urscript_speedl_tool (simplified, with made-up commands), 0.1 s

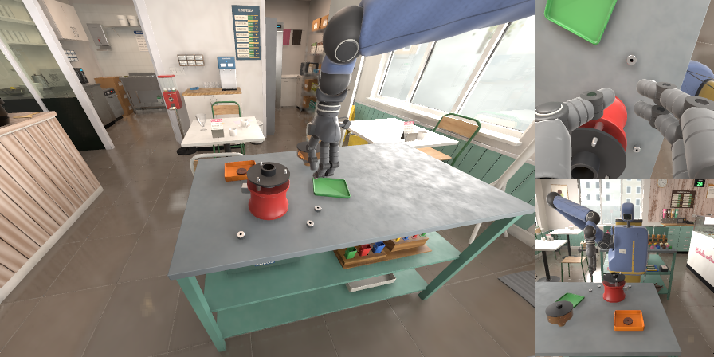R 163 310 506, -1 100 1, 26 1 -97, 25, tips 0 -24 175, 15 24 177, -15 23 177. Camera 1336, 0 57 82, 100 0 0

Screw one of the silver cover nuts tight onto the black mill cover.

speedl(in_tool([0.041, 0.028, 0.229, -0.02, 0.01, -1.05]), a=5)
rq_move(238)
set_thumb([0.000, 0.000, 0.000])
set_index([0.000, 0.000, 0.000])
set_middle([0.000, 0.000, 0.000])
